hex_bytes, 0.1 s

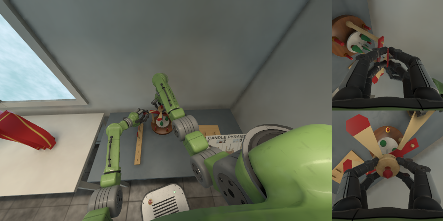R -30 631 535, 1 100 2, -79 -1 62, 34, tips 18 -26 145, 18 25 145, -18 25 146, -18 -24 145. L -145 630 486, 53 37 76, -11 -86 50, 0, tips 18 7 146, 18 -6 146, -18 -7 146, -18 7 146. Base. Camera 862, 0 78 63, 100 0 0

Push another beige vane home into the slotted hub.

7FF7FA7FE800800800D998008008008008008008008008008008008007F47FF8188007FA7FAFFF800800800800800800800800800800800800800800800
